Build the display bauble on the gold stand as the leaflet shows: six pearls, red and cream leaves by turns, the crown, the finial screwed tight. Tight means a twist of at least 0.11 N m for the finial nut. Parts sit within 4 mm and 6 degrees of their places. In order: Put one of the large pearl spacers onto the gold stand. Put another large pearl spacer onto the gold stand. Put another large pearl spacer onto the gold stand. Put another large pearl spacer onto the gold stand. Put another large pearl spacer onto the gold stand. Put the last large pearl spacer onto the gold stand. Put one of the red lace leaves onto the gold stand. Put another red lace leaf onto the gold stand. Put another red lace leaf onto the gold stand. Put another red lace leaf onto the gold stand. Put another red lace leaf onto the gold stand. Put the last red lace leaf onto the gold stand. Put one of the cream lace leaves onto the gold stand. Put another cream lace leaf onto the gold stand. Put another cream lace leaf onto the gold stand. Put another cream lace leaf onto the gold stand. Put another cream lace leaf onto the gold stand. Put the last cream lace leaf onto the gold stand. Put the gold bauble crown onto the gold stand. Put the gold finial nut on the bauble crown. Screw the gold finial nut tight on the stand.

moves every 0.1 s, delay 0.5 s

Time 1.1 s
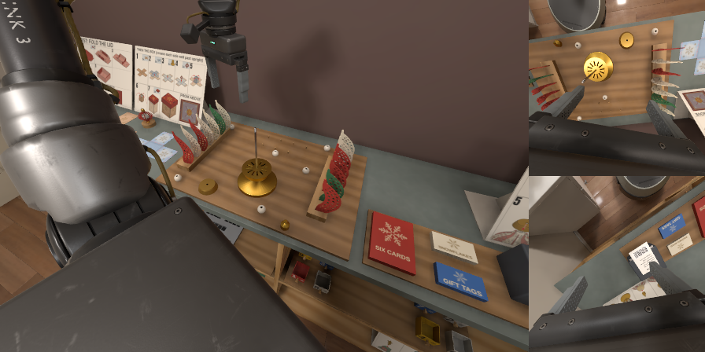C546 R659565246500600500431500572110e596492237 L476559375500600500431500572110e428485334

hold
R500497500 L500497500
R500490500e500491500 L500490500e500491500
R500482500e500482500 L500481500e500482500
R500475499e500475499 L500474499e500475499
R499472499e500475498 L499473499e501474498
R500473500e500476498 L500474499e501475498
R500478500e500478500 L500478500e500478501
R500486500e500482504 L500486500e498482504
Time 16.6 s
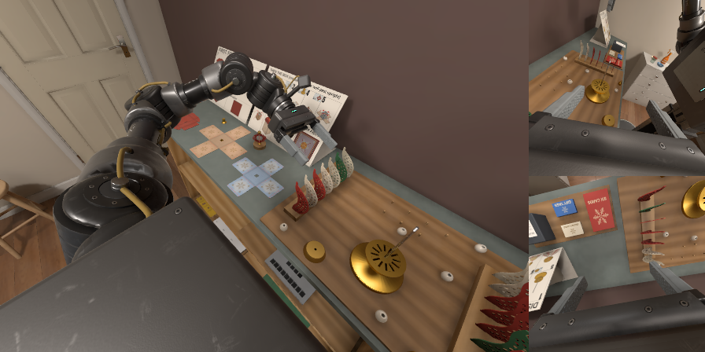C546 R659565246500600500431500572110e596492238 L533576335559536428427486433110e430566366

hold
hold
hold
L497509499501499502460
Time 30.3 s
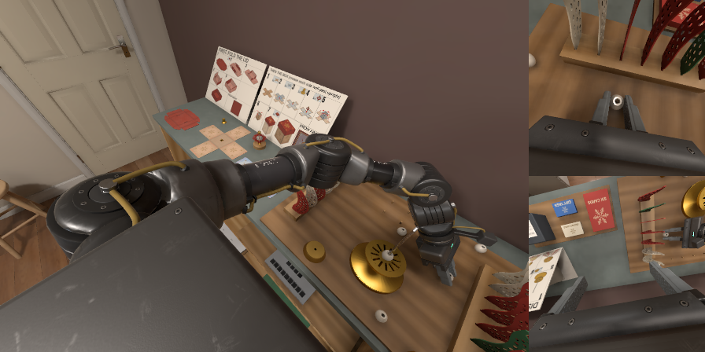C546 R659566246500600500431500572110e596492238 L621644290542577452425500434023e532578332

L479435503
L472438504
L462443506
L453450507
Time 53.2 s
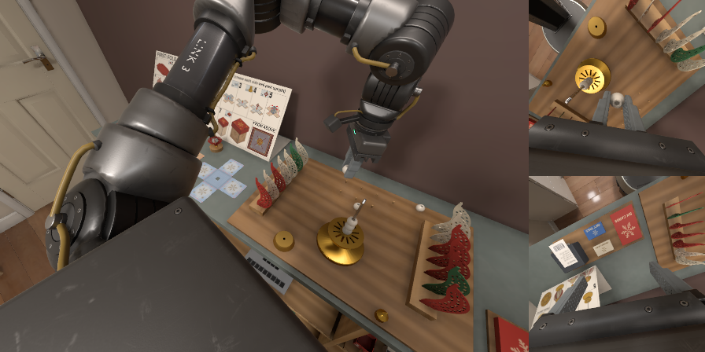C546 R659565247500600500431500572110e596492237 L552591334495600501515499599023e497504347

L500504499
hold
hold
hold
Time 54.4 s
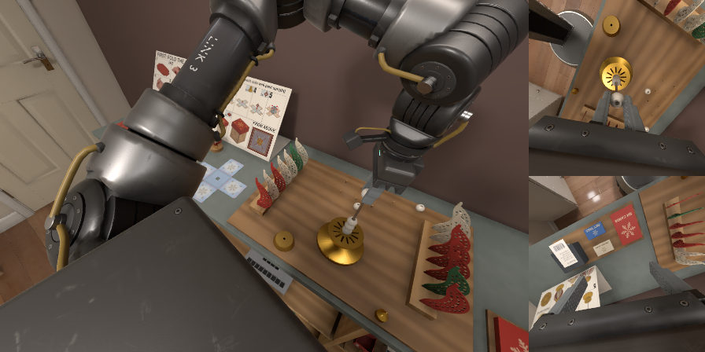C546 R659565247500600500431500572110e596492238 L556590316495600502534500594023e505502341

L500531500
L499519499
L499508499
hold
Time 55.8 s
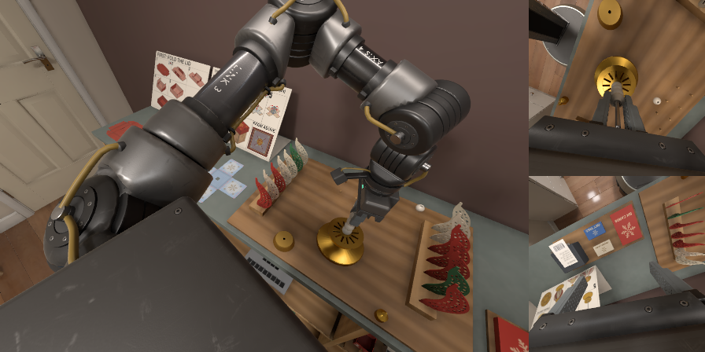C546 R659565247500600500431500572110e596492238 L556612315495600502534500594023e512516345

L500486500e496488496
L494475504500502500500e486479498
L484465511499505499500
L471462521499509499500
L459464530499512498500
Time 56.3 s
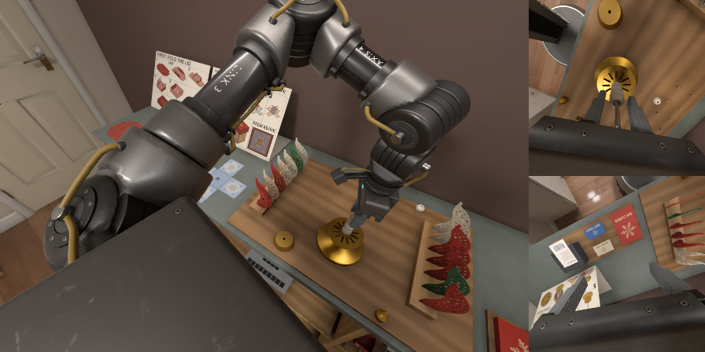C546 R659565247500600500431500572110e596492238 L556612316495600502534500594038e512516345

L453470534499513498500
L454473533499512498500e435486517
L462479526499510499500e447490511
L474485518499507499500e463494506
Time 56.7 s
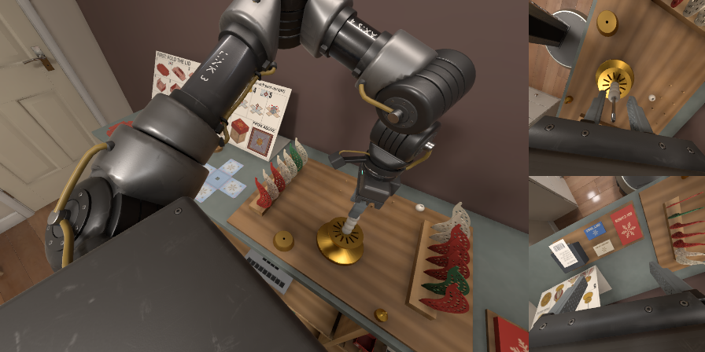C546 R659565247500600500431500572110e596492238 L552601318496600502538500592038e506509345

L486492510499504500500
L495496505500502500500
hold
L500500500
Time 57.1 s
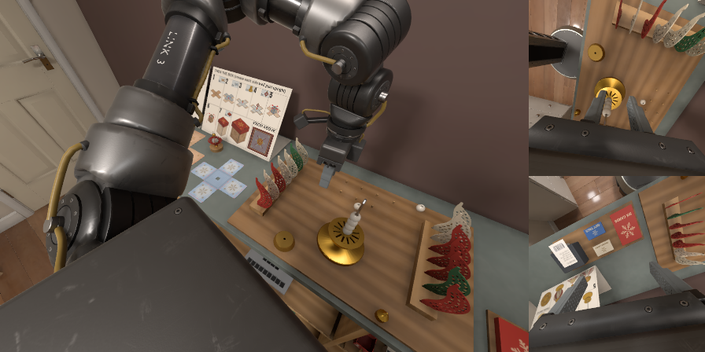C547 R659565246500600500431500572110e596492237 L535589331500600501553500585038e483502352

hold
B500500501
B500500511
B500500528
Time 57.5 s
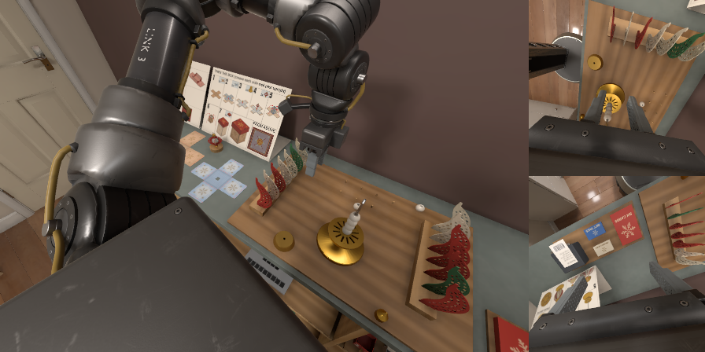C546 R659565247500600500431500572110e596492238 L529586335501600500558500581038e472501354

R499500502 L498500501 B500500545
R497499504 B500500554
B500500556
B500500549
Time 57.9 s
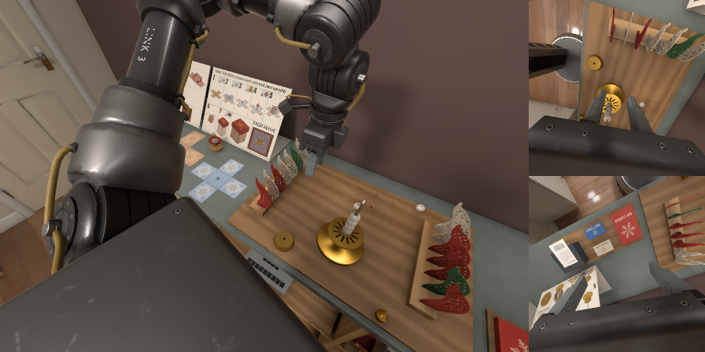C546 R659565247500600500431500572110e596492238 L529586335500600500558500581038e472501354

B500500536
B500500517
R503501496 L503500498
hold
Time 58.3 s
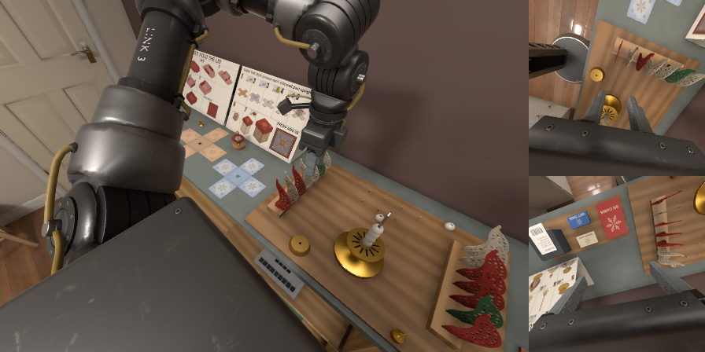C547 R659566247500600500431500572110e596492235 L529587334500600500558500582038e475501354

hold
hold
hold
hold
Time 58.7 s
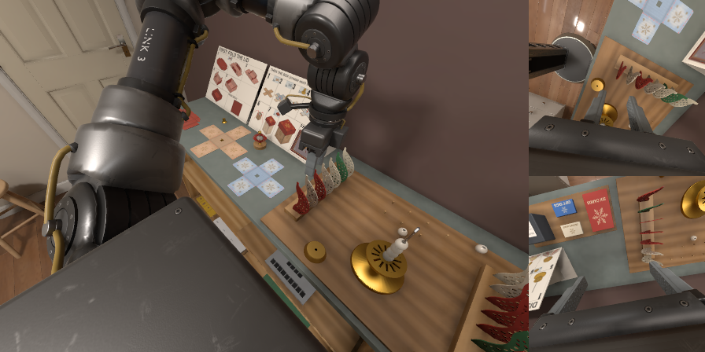C547 R659565247500600500431500572110e596492238 L529586334501600500558500582038e472501354

hold
hold
R500505507500508501460 L505503499501506501504
R499511516499517501460 L510507499501515502500
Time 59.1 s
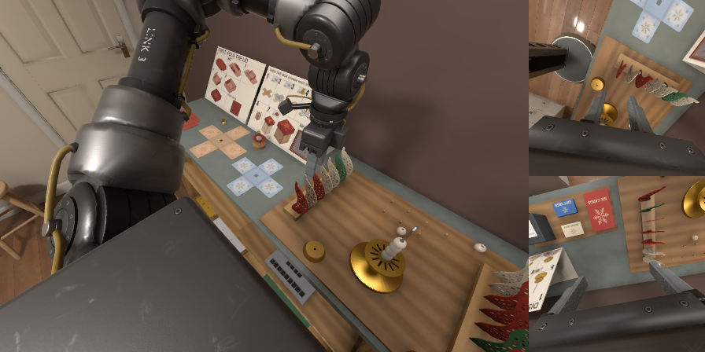C546 R659566247500600500431500572110e596492238 L529587334500600500558500582038e472501354

R498521530498532503460 L520513499503528503500
R498530542498544504460 L528518499505539504500
R498535550499552505462 L535522498507547504500e548502484
R498536552500555505500e524529505 L538523498508551503500e546503482
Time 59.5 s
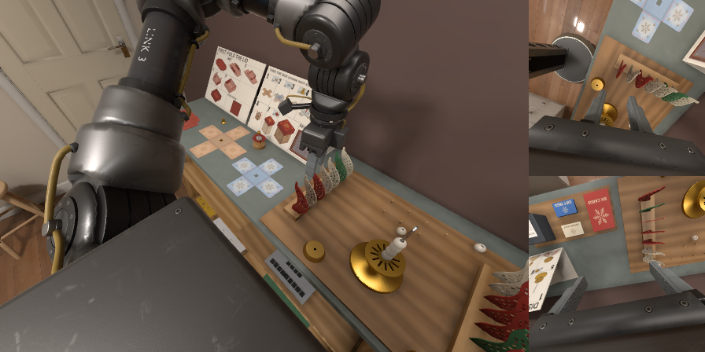C546 R659566247500600500431500572110e596492238 L529587335500600500558500581038e472501354

R497536553501556505500e525537508 L539523498508552501500e542505483
R496536553502556505500e523540511 L538522498508551500500
R496536555503556505500e518542513 L538523498508551498500
R497537555504556504500e512542516 L539522498508551497500
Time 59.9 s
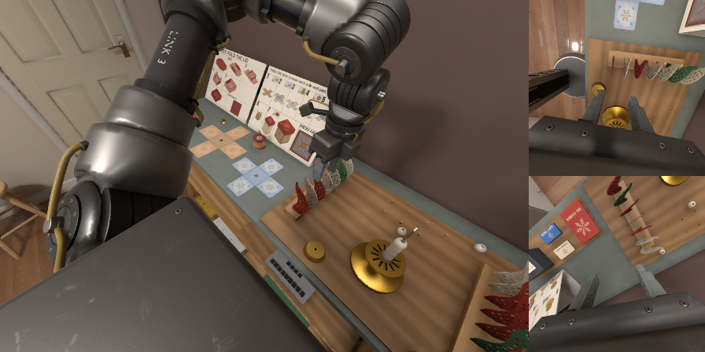C546 R658575259495600498471500596058e600496239 L538592334497600506586500551042e484502352

R498543553505556504500e504542520 L541523497508552495500
R500549549506555503500e495542525 L542522495507552494500
R501556541506552502500e486541529 L541522494505552493500
R500561535505549501500e481542530 L540522494504552492500
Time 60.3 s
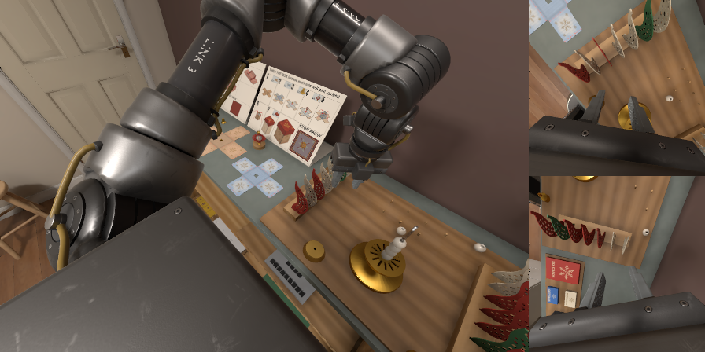C546 R657589280490599505545500589042e608509242 L553601333502599517599500483042e500504346

R501561528505543500500e481543527 L540523494503552491500
R502557522504537499500e481539523 L540523493501552490500
R502543514503527498500e484531517 L539522491499551490500
R502528508502517499500e490522510 L538521490498551490500e504540513
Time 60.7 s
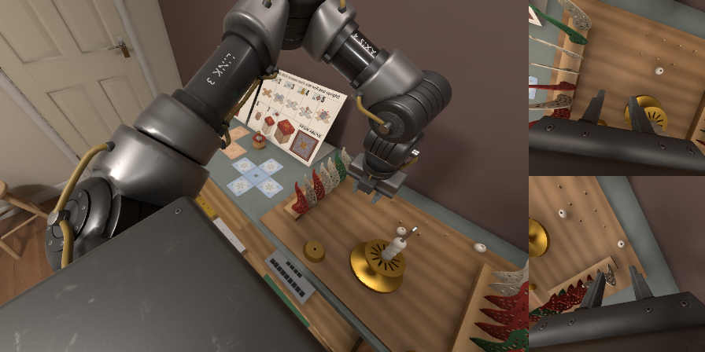C546 R656606300493598518594500534042e611526249 L569611332521596518564501423042e508510344

R501513504501508499500 L537521490497551491500e511542506
L535521491496550492500e520540496
L532520491495548493500e529540486
L528518492494543494500
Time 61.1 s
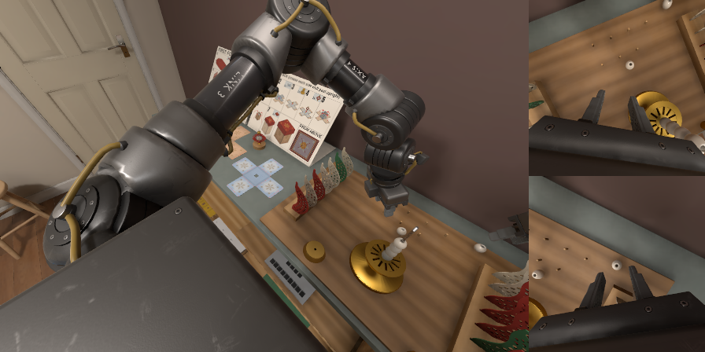C547 R657629310505597524598501479042e605542258 L585620329538593499499500400042e510520348

L520512493495531496500
L512507496497520497500
L505503498499510498500
hold
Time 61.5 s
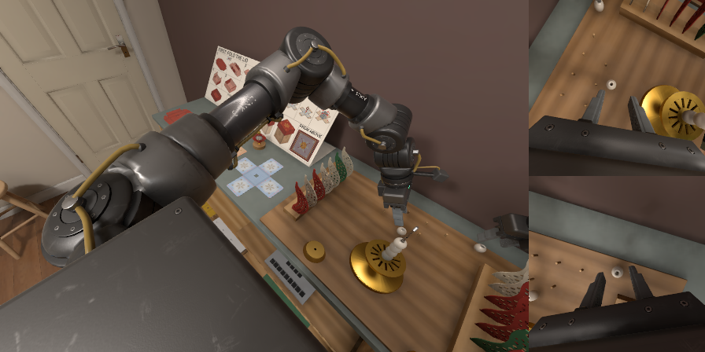C546 R657634312508597524595500468042e603548261 L599628325536588469436499424042e515535350

L500499500
hold
hold
hold
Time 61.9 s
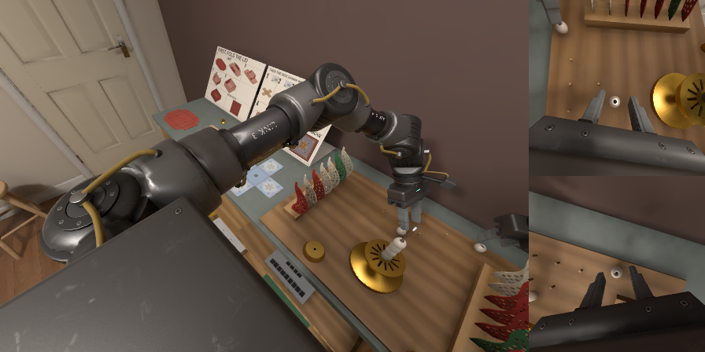C546 R657634312508597524595500469042e602548261 L606633323524584451411499454042e527547342

hold
hold
R500505500
R499511499
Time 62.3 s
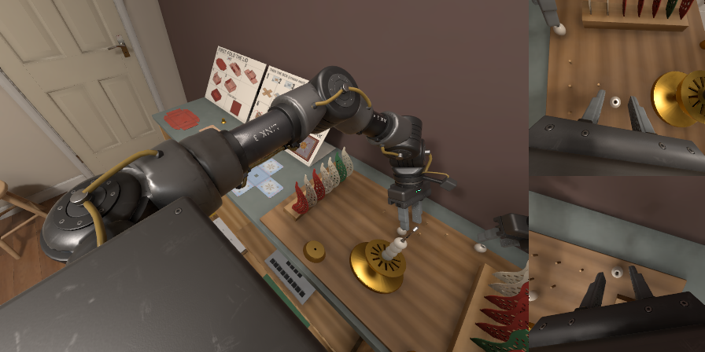C546 R657634312508597524595500469042e603548261 L607633323524584451410500456042e528548340

R499521499
R498526500501500500500
R498523500
R499515500 L500500500
R500507500
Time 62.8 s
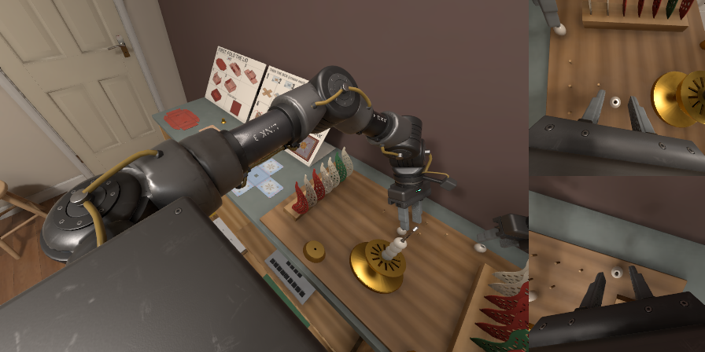C546 R657635312508597524595500469042e603548261 L607633323524584451411500455042e528548341

hold
hold
hold
R500500500500500500460
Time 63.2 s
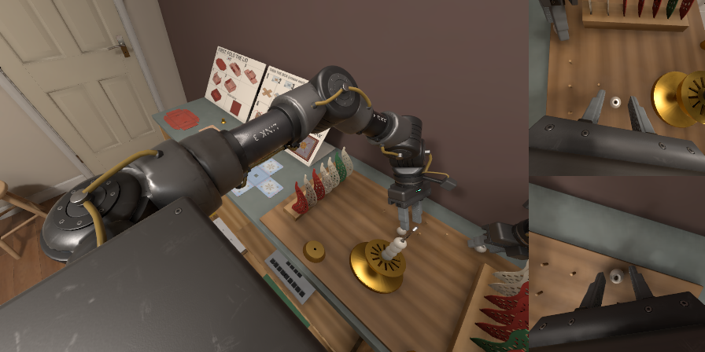C546 R656644312508597525595500469042e603554261 L607633323524584451411500455042e528548341

R500499500500500500460
R500499499500500500460
hold
R499500500
hold
R500500500500500500466
hold
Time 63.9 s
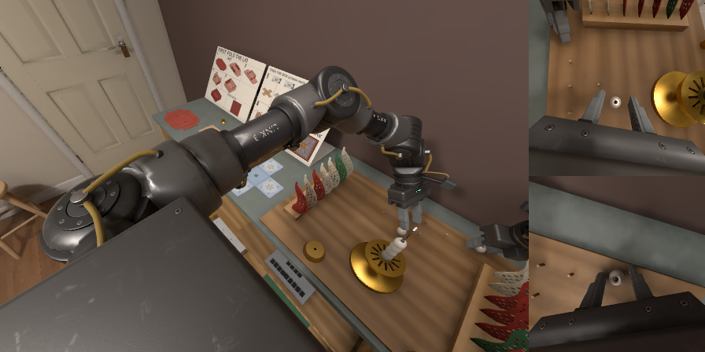C546 R657645312508596525595500469042e604556260 L607633323524584451411500455042e528548341

R500496500
R500489500
R500477500
R499466499
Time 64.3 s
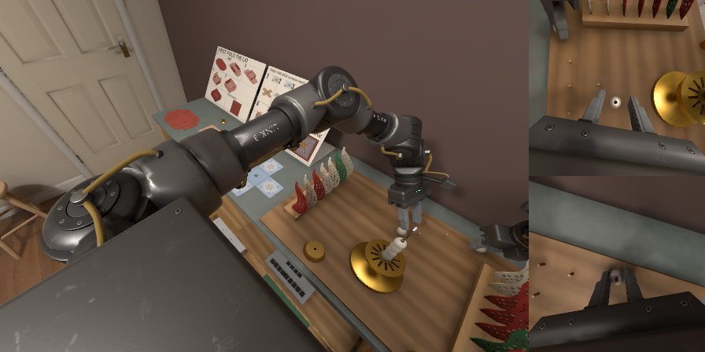C546 R657645312508596525595500469023e603556261 L607633323524584451411500455042e528548341

R502458496500503500500
R507454491500507500500
R515456482501515500500
R524459470502523499500
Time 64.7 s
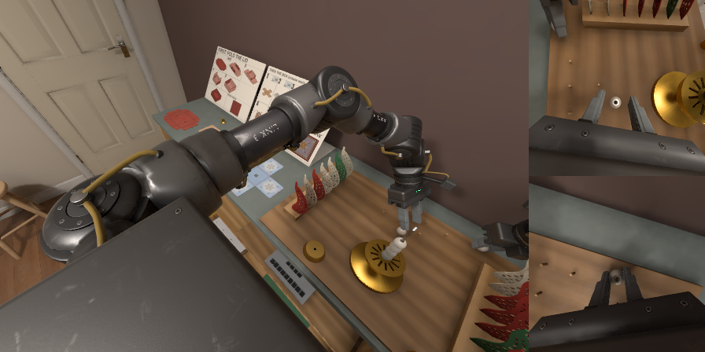C546 R657643312508596525595500469023e603554261 L607633323524584451411500455042e528548341

R530463462502529498500
R533465458502532498500
R531468459502532498500
R529472463502529498500
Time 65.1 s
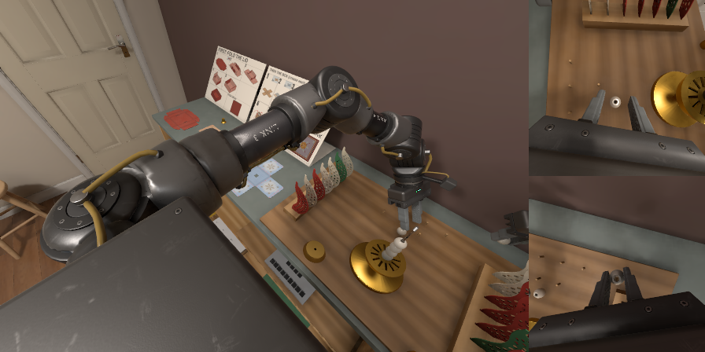C546 R659626309510596525593500463023e601543262 L607633323524584451411500455042e528548341

R523478470501523498500
R516485479500515498500
R508491489500508499500
R503496496500504500500
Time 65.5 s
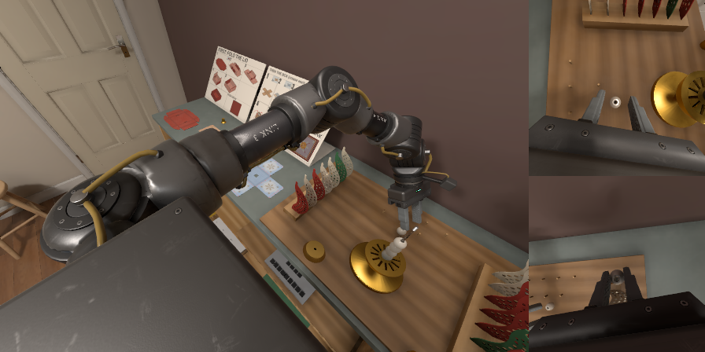C546 R670612295521595522571500430023e599531260 L607633323524584451411500455042e528548341

hold
hold
R500500500
R501499499
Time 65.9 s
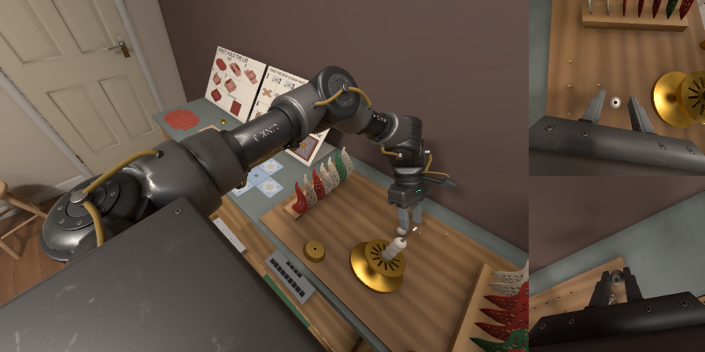C546 R678604284529594516549500413023e599524258 L607633323524584451411500455042e528548341

R502498497499499500500
R505497495498499500500
R509496492498498500500
R512494490497497501500
R514493487496497501500
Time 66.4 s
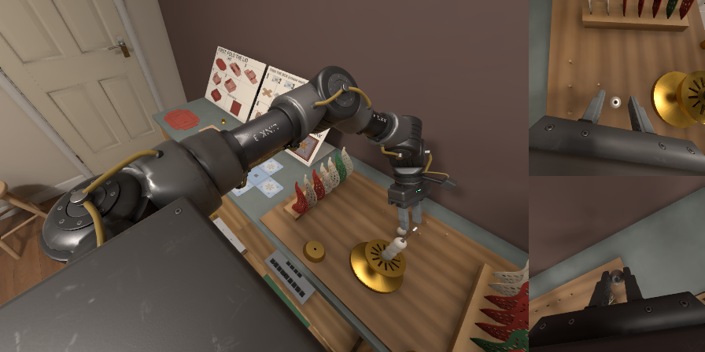C546 R679603284529594516547500412023e599523257 L607633323524584451411500455042e528548341

R515491485495496501500
R516490484495496501500
R517488483494495501500
R517488483493495501500
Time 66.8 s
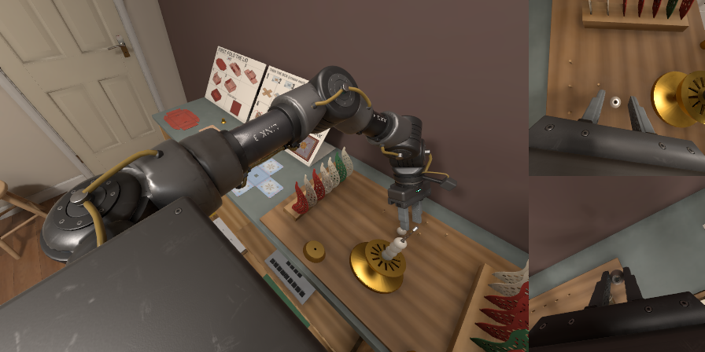C546 R681602282529595514548499412023e601523256 L607633323524584451411500455042e528548341

R517487483493495501500
R516488484493495500500
R515487484493494500500e524508475
R514487484492494500500
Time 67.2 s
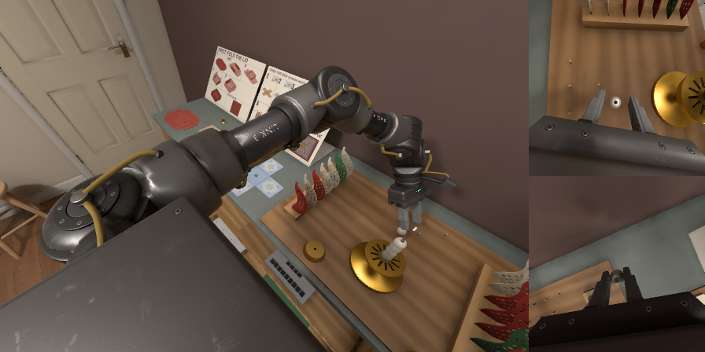C546 R687599277527596510553494415023e608523250 L607633323524584451411500455042e528548341

R515487484492494500500
R515486484492494500500
R517482482490492500500
R518478479487490499500e515512479
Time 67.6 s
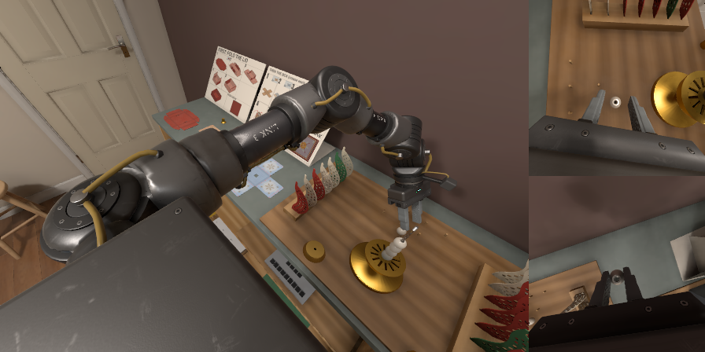C546 R693594270526597502558486420023e617524242 L607633323524584451411500455042e528548341

R519475477485489499500e510509487
R520472476482488498500e505508494
R521467474479486496500e504508497
R523461473475482493500e502506498
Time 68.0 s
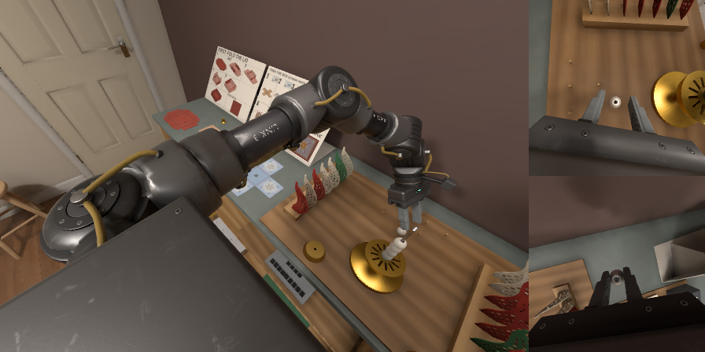C546 R699589264526596494565478427023e626528231 L607633323524584451411500455042e528548341

R524457474472480491500e499499501
R521458478473481490500e495489504
R516464484478485491500e491483507
R511470488483488492500e489480510
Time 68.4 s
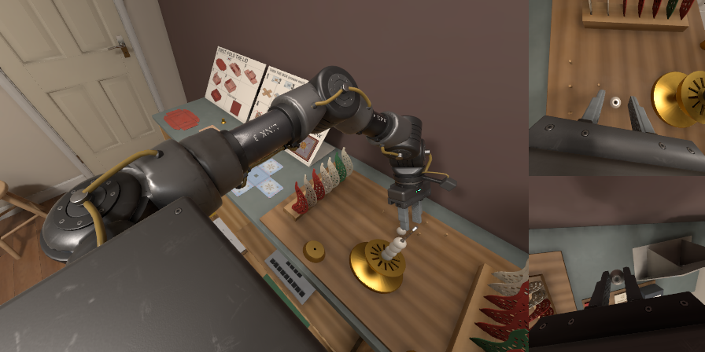C546 R707580255529594479574465443023e630532225 L607633323524584451411500455042e528548341

R509475491486490492500e487482513
R507477492488491493500e486484515
R506479494490492494500e486489516
R505481495492493495500e487493516
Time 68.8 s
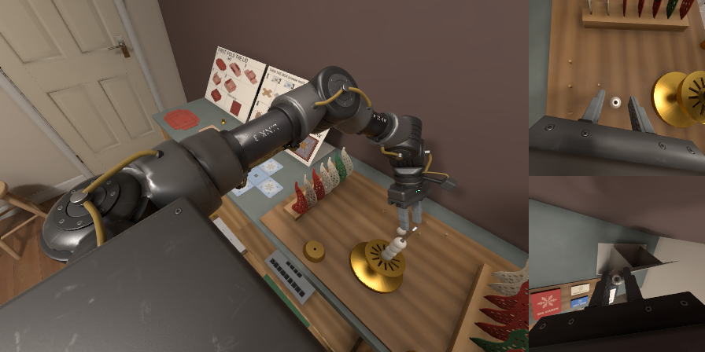C546 R716564245545579459579443478023e630531225 L607633323524584451411500455042e528548341

R504483496492494495500e487497517
R504483496493495495500e487499519
R503484497493495495500e486503521
R503483497493495494500e485508523
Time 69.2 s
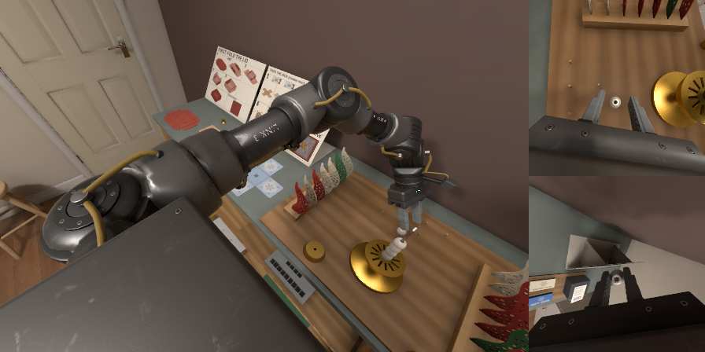C546 R720554241560564451574433503023e626525230 L607633323524584451411500455042e528548341

R503481497492495494500e484513526
R504478497492494493500
R504473498491493491500
R503469498490493490500
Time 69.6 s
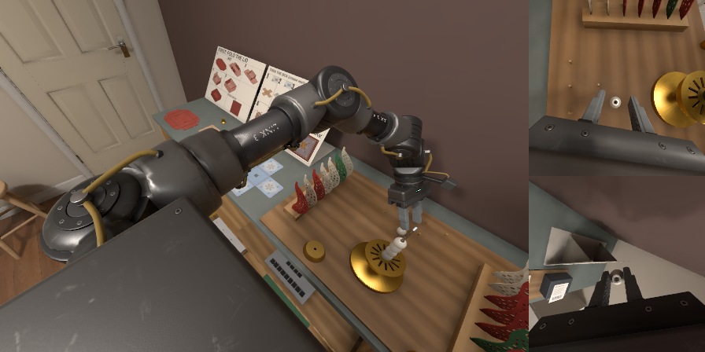C546 R722547239568554451568429517023e621523236 L607633323524584451411500455042e528548341

R502466499489493489500
R502463501489493489500
R500462503489493489500
R499461504490494489500
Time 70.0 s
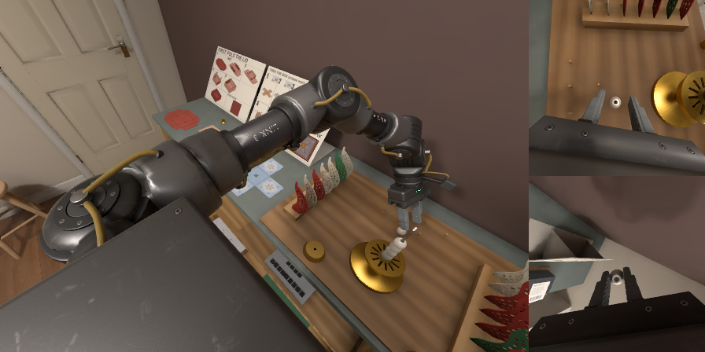C546 R723539237576543451561426529023e615526245 L607633323524584451411500455042e528548341

R497463505491495489500
R496464507492497490500
R496470508494498492500
R496475507495499494500
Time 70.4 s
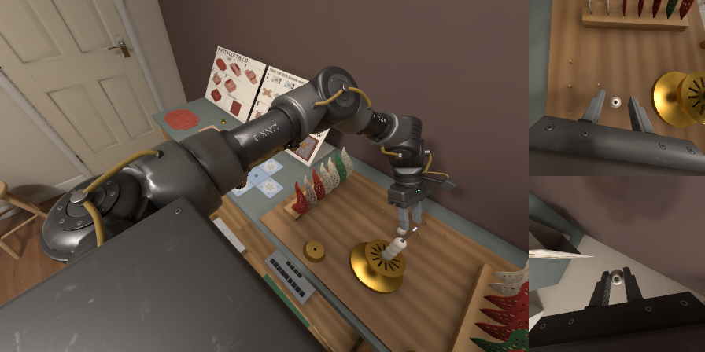C546 R725527237585526455547424545023e610534253 L607633323524584451411500455042e528548341

R497483505497500496500
R498491503498500498500
hold
hold
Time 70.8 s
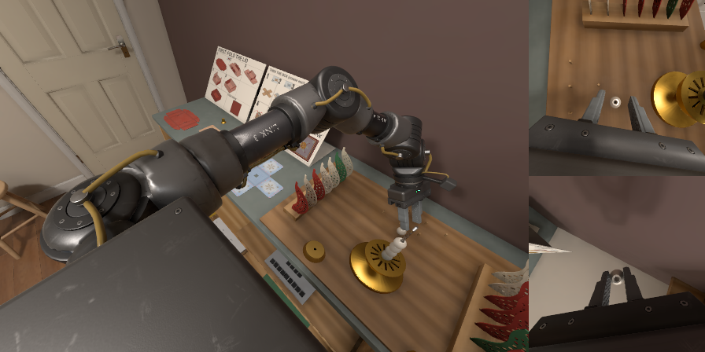C546 R724512239591508459532425557023e608538256 L607633323524584451411500455042e528548341

R498501492496506496500
R495501484492513491500
R490502480486520483500
R484502482481523477500
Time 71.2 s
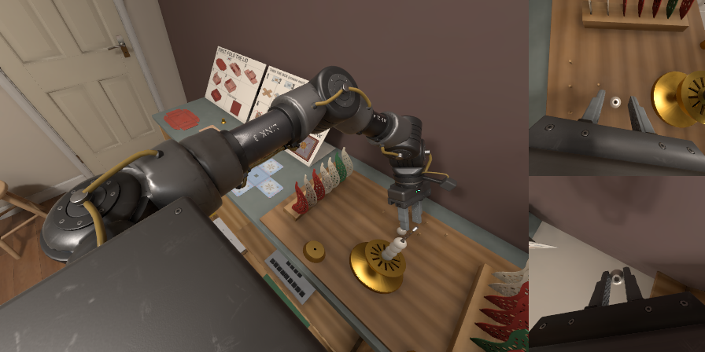C546 R723504242591500459527426561023e607537256 L607633323524584451411500455042e528548341

R476502491478522472500
R470500502476519468500
R463501515475515466500
R458504525474511466500
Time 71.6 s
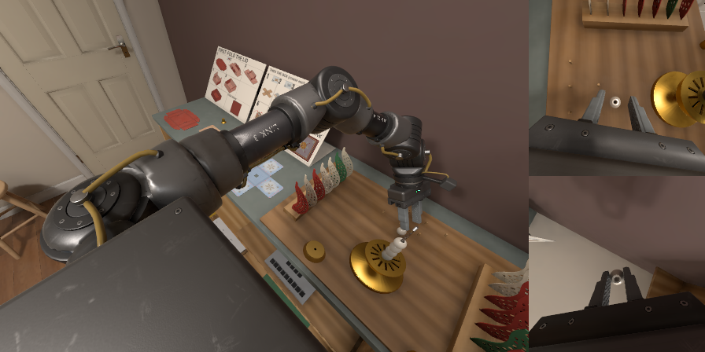C546 R722504239588493453528427563023e608541256 L607633323524584451411500455042e528548341

R455509534473506466500
R452514540472502465500
R450520543472498465500
R448524544472495466500
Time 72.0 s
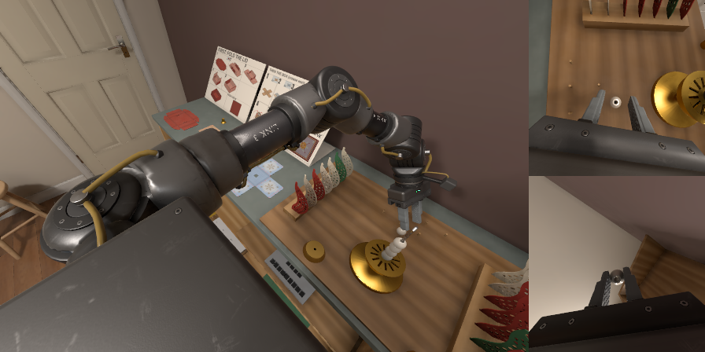C546 R713505235562451439524437574023e612562253 L607633323524584451411500455042e528548341

R447527542472492467500
R446528539471491468500
R445528535471490468500
R445526531471489468500
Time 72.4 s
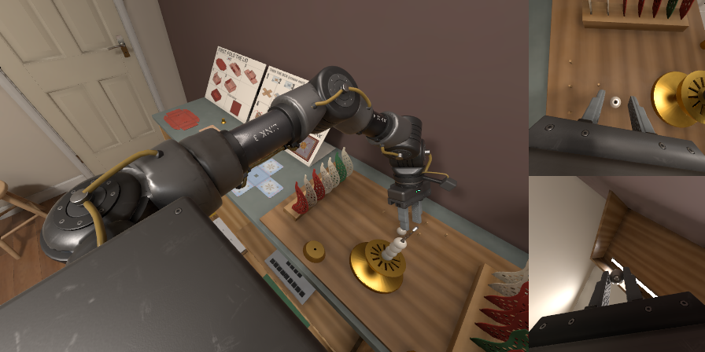C546 R697508247525413458508459591023e616583243 L607633323524584451411500455042e528548341

R446521525471490468500
R445517522469491468500
R443515519468494469500
R443517517467497469500
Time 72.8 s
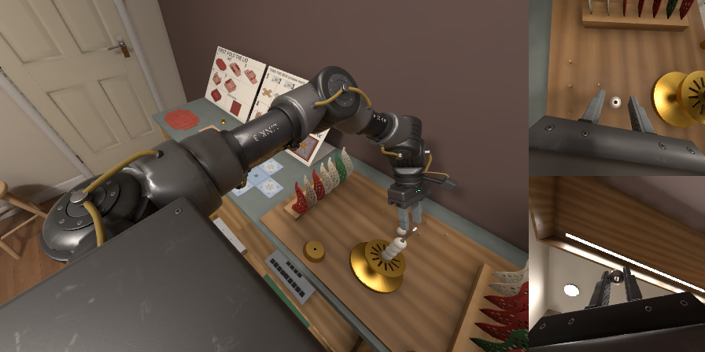C546 R676518263485401494488496599023e621595228 L607633323524584451411500455042e528548341

R444524515467501470500
R446533514467504470500
R447543512468506470500
R447549510469506469500
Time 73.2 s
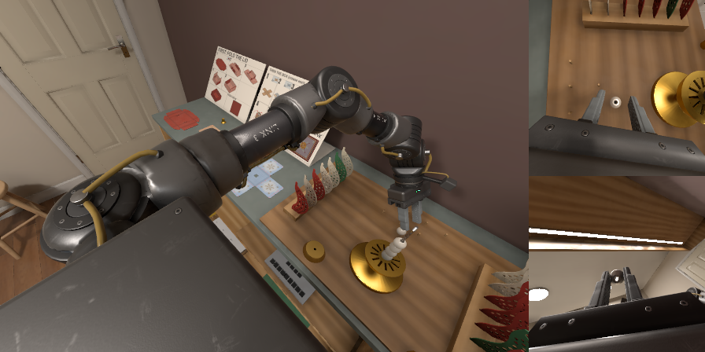C546 R654526274445420525482540590023e631593209 L607633323524584451411500455042e528548341

R447550510470503470500e501421480
R445547512470501471500e496426503
R443542516471499471500
R441536518471498470500
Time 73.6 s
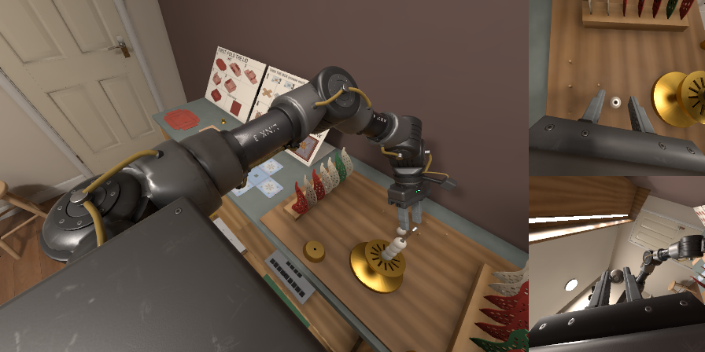C546 R632535281421464550504577564023e641573186 L607633323524584451411500455042e528548341

R442530519472499469500
R444526519473501467500
R452523517476505465500
R462519515480507463500
